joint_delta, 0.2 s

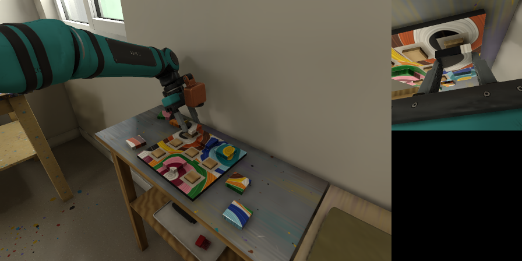R joints -14 17 91 -30 84 117, 784 67 52, -5 -53 -85, 99 -11 0, 51. Camera 282 -316 448, 68 49 -55, 58 -81 0

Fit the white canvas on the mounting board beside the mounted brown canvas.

R502506498503507515491
